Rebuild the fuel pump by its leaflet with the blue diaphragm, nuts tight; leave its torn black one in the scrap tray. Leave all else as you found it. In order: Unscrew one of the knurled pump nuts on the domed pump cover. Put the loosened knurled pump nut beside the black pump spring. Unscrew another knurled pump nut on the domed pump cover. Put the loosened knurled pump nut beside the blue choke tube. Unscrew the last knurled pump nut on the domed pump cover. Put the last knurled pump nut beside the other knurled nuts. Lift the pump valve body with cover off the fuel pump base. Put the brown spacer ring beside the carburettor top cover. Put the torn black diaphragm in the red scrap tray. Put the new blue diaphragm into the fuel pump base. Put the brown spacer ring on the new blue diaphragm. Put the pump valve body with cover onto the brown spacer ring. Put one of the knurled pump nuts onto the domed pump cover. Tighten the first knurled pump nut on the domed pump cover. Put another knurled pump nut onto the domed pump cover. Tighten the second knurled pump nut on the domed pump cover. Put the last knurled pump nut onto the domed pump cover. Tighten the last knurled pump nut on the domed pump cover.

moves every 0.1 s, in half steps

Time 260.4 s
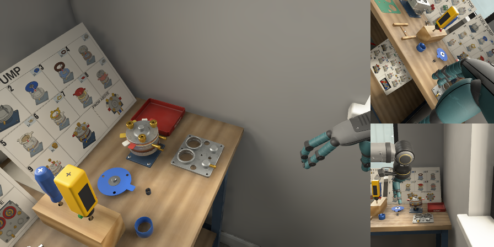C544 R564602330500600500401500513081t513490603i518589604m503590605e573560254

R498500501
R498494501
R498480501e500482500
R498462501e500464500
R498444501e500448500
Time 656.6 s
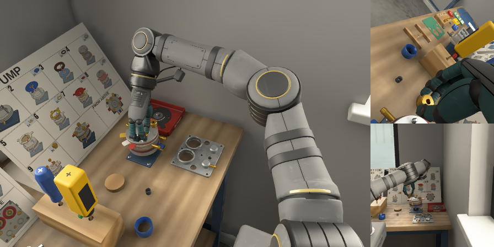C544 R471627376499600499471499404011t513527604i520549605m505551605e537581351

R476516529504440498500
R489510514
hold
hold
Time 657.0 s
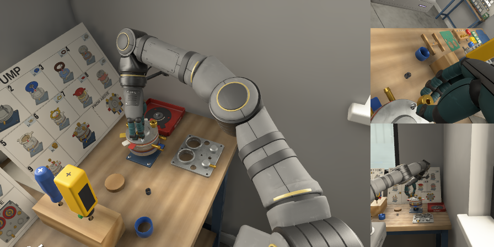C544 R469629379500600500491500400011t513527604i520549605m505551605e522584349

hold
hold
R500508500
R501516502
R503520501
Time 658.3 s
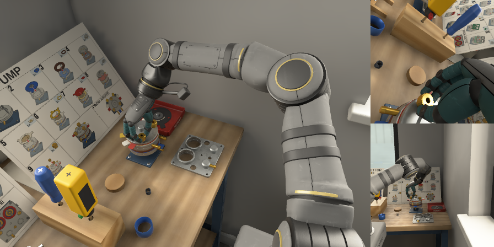C544 R469633379501600501417501445011t512527604i520550605m505550605e547571347

R500504500499636503500
R500504500499636503500
R500504500501634502500
R500504500501626502500
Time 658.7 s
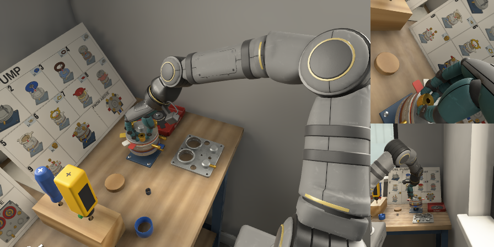C544 R469633379501600500401501517011t511526604i520550605m505550605e551554334

R501504502501616502500
R501502502501602502500
R501498502501586502500
R500498500501572502500t504516495m500494498
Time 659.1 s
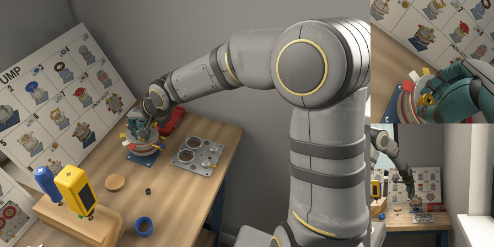C544 R469633379501600499428501570011t511527604i520550605m505550605e535542317

R500500500501562502500
R500500500502562499500
R498502501502578499500
R497500504502602499500i498490497m500493497e478518528
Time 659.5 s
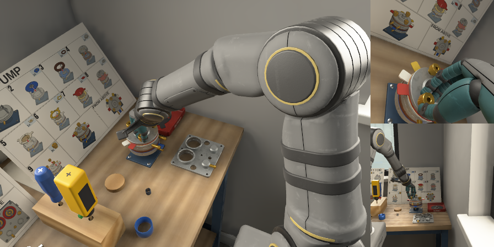C544 R469633378500600499458501591008t512529604i520550605m505550605e532541315

R497500504502620499500e477534558
R497500504502630499500e474556585
R498500501502634499500e468576600
R498500501502636499500e461594603
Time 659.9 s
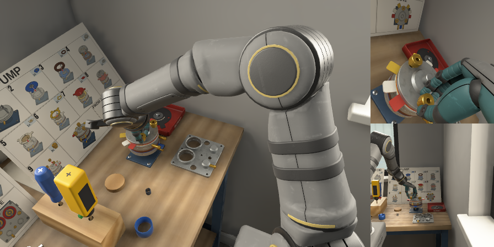C544 R469633379500600499524501597011t512527604i520549606m505551605e528548325

R500500500502636499500e449604593
R500502500500636500500
R500502500499636498500
R500502500499636498500t505517494
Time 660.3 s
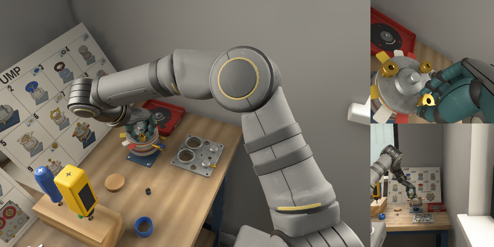C544 R469633379498600500584501554011t511526604i520549606m505551605e520563337

R500502500499636498500
R500502500497632499500
R499502498497602499500e449566504
hold
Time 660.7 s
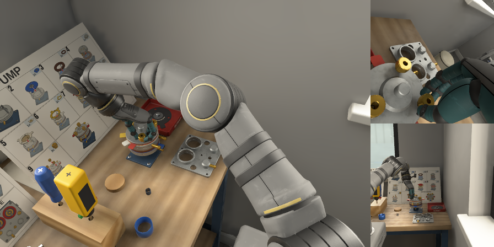C544 R469633379499600501599501485011t512527604i520549606m505551605e509576340

R500500500499526498500
hold
hold
hold
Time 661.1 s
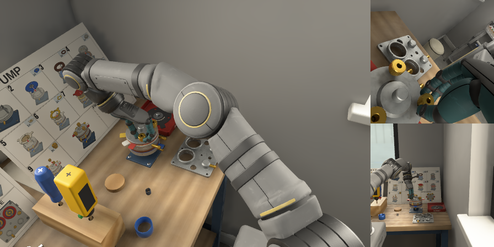C544 R469633379500600501596500474011t512527604i520550606m505551605e507578340

R500500500498496501500t503510497i499494498m500495498
R500500500498488501500t501502500i500499500m500499500
R500500500500464500500t500499500i500501500m500501500
R498500501500434500500t500499500i499501500m500502500
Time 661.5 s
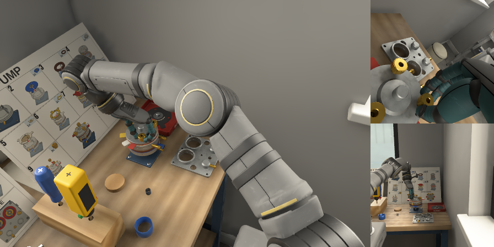C544 R469633379500600500599500484014t512525605i521551606m505552605e508577340

R498500501500400500500t500498500i499502500m500502500
R500500500499376498500t500498500i500502500m500503500
R500500500501360497500t500496500i500503500m500504500e579422489
R502500499502354499500t500498500
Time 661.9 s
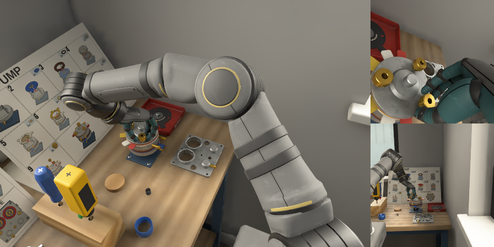C544 R469633379500600500587500549020t512522605i521554606m505556605e516566338

R500498500502350499500i500504499m500501500
R501498497500350500500i500502499
R501500497499350498500
R501502497499352498500
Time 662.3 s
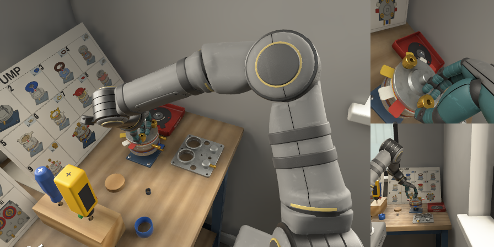C544 R469633379500600500521500598022t512522605i520556605m505556605e533555334

R501502497499352498500
R501502497499352498500e605490488
R501502497498354501500
R498502501498358501500
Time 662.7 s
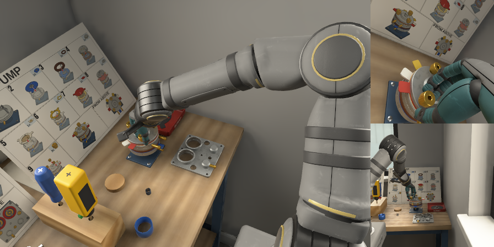C544 R469633378502600499443502582021t512522605i520557605m505553605e549552332

R496502506499364503500m501504501
R497498508500368504500
R499496507499368503500
R502500504496362502500i500499500e506636564
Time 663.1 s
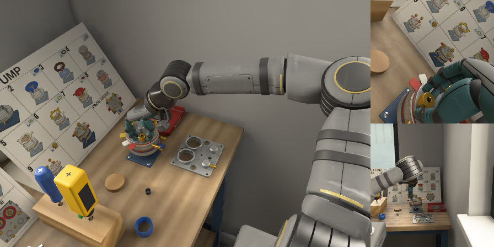C544 R469633379502600501402501522022t512522605i520557605m506557605e565572343

R500502500496354502500e455588550
R499502498496350502500e412540540
R496500497496348502500m500499500e377510530
R495496498498348501500e350500520
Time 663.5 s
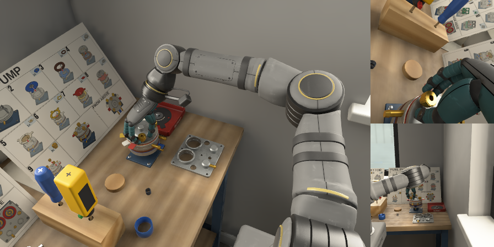C544 R469634379501600500418501443022t512522605i520556605m506556605e555583350

R495496498498348501500e331504508
R495494498498350501500e320512490
R496494497498374501500
R496494497500420500500
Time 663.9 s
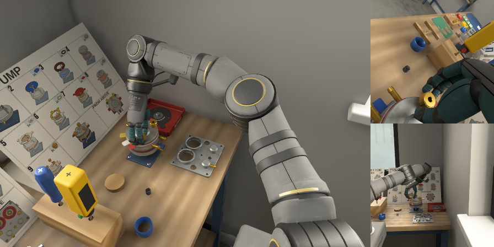C544 R469634379499600500481499402021t513522605i520556605m506556605e529584351

R499496498501462497500
hold
R500498500501496497500
hold
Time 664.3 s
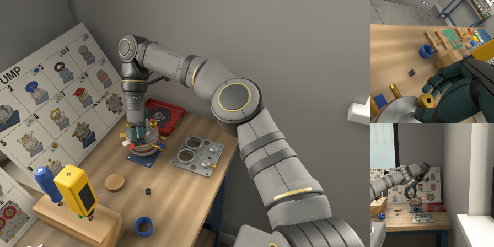C544 R469633379500600500491500400021t513522605i520556605m506556605e523585350

hold
hold
Rt500503500i500497500m500497500
Rt500505500i500495500m500495500
Rt500505500i500495500m500495500
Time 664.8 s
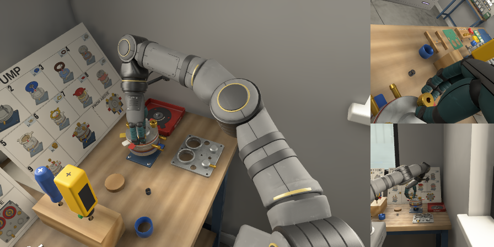C544 R469633379500600500491500400015t513525605i521553605m506553606e522585349

Rt500505500i499495500m500495500
Rt500504499i499498499m500498499
R500500500t501510496i499495498m499496497
Rt502517494i499492497m499493496
Rt502517494m499492496
R499500498500506500500i498491497
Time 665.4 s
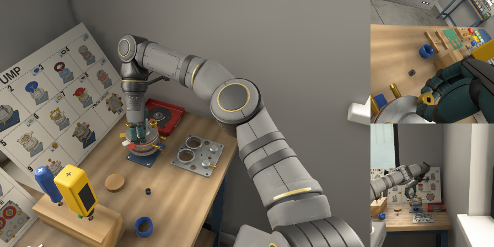C544 R469633379500600500491500400011t513527604i521551605m505551605e522585350

R500500500500542500500t501516494
R500500500500582500500m500493497
R500498500501614502500e627442501
R500498500501630502500
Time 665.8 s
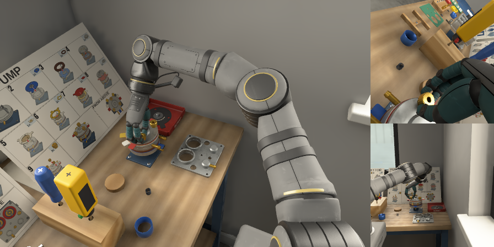C544 R469633379501600501451501413011t512527604i520551605m505551605e533581351

R500500500499634503500
R500500500499636503500
R500500500499636503500e575402438
R500500500499636503500
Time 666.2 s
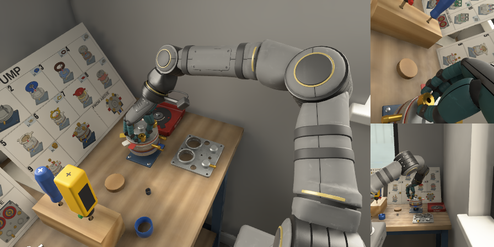C544 R469633379501600501404501471011t512527604i520551605m505551605e551568345

R500500500499636503500
R500502500501634502500
R500502500501624502500
R500500500501616502500
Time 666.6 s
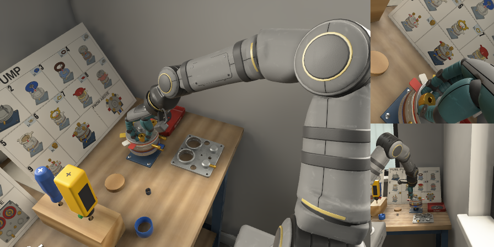C544 R469634379501600499409501542011t511527604i520550605m505551605e547549329

R499498503502602504500e400440397
R499494503502586504500
R499496503501570502500
R499496503500562500500
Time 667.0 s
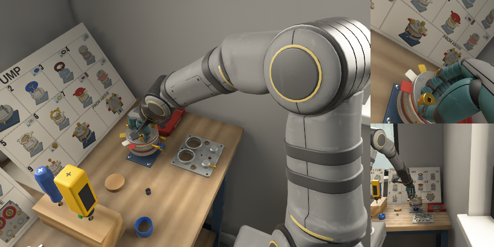C544 R469634378500600499438501579008t511529603i520550605m505550604e534541316

R499498503502562499500
R496496502502578499500t503512496i499493497m500494498e480504505
R497498504503602501500e480516527
R497498504503622501500i498492497e478534557
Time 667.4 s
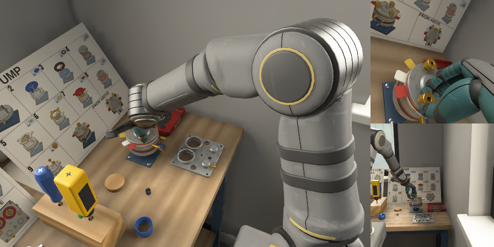C544 R469634379501600499479501598007t512530603i521550605m505549604e531542316

R497498504503632501500e473554584
R496498502503636501500e468574600
R498498501501636502500t504516494e460592601
R498498501501636502500e450602590
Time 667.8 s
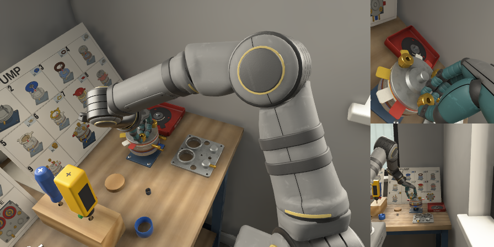C544 R469633379500600500551500586010t511527604i520550605m505550605e526552330

R498498501500636500500
R500498500498636501500
R500500500497636499500
R500500500498636501500
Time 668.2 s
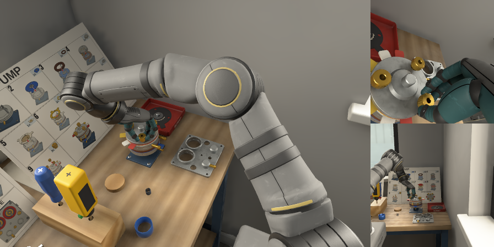C544 R469633379499600501596500528011t511527604i520550605m505551605e516566339

R500500500497632499500
R500498500497602499500e451562499
hold
R500498500500526500500t506517494
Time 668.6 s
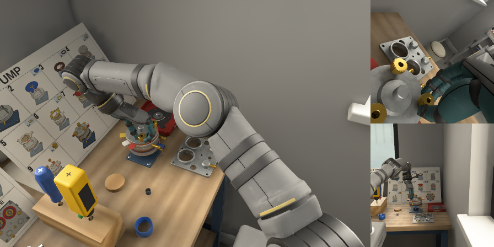C544 R469633379501600500597499476011t511527604i520550605m505551605e508577340

hold
hold
hold
R501498502498496501500t502511497i499495498m500495498
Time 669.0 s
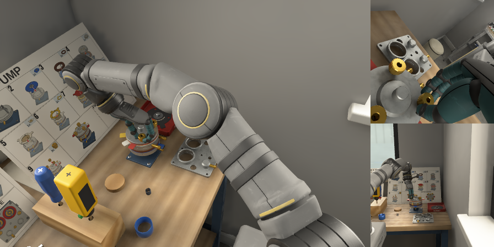C544 R469633379500600501596500474011t513527604i520551605m505551605e507578339

R501498502498488501500t500502500i500499500m500499500
R501498502500464500500t500499500i500501500m500501500
R501498502500434500500t500499500i500501500m500502500
R500498500500400500500t500498500i500502500m500502500
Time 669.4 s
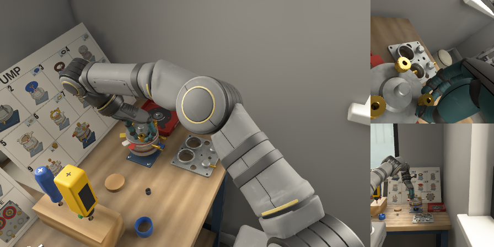C544 R469633379500600500600500496015t513525605i520553605m505553606e509575339

R500498500500376500500t500498500i500502500m500502500e565424491
R500498500500360500500t500497500i500503500m500503500
R500498500499354498500i500502500
R499498498501350497500t500499500e599428479
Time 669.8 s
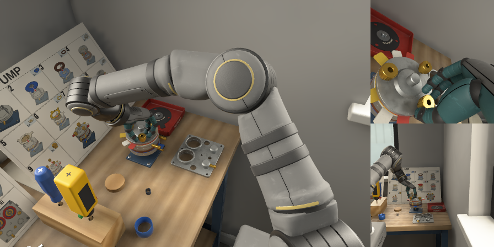C544 R469633379500600500575500566021t513522605i520555605m505556606e520562337

R501500497501350497500
R501502497499350498500
R503502496499352498500
R501502497499352498500i500501500
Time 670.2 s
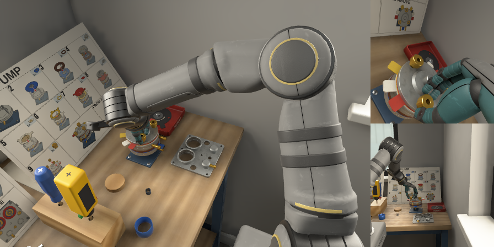C544 R469633379501600500501500600021t513522605i520555605m505556606e537553333

R501502497498352501500e606490485
R499500498498354501500
R498500501498360501500
R498500505499364503500m501504501
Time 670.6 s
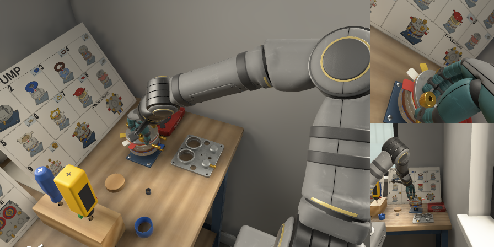C544 R469633378502600500428502570021t513522605i520556605m505555605e553554333

R498498505499368503500
R501496506497366504500m500501500
R500500504496362502500e507636565
R501502502496354502500m500499500e456588552
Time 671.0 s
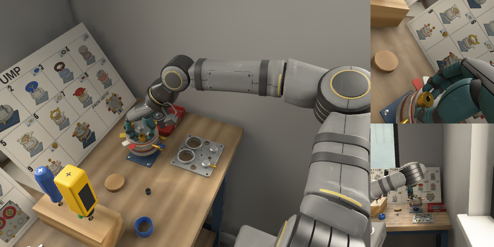C544 R469633379502600501400502503022t513522605i520556605m505557606e565578345

R497502499496350502500e412540540
R496500497496348502500e377510530
R495498498496348502500e352504520
R495496498498348501500e333506507
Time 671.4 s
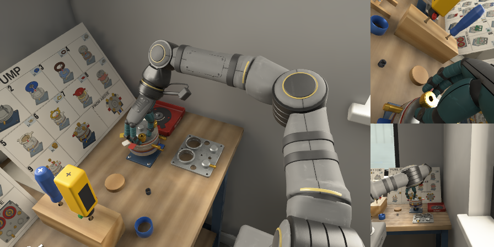C544 R469634379501600500431501427022t513522605i520556605m506556606e549583351

R495494498498350501500e320514490
R496494497500374500500
R496494497500420500500
R499496498
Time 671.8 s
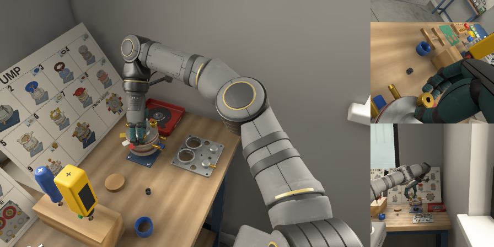C544 R469633379499600500488500401021t513522605i520556605m506556606e525585350

hold
R502498499501496497500
hold
hold
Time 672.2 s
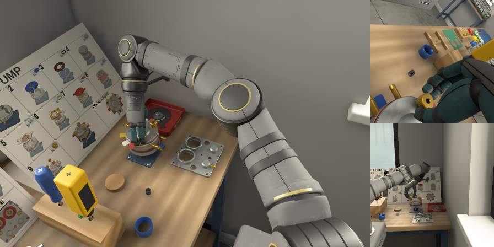C544 R469633379500600500491500400021t513522605i520556605m506556606e523585350

Rt500503500i500497500m500496500
Rt500505500i500495500m500494500
Rt500505500i500495500m500494500
Rt499500500i499494500m500494500
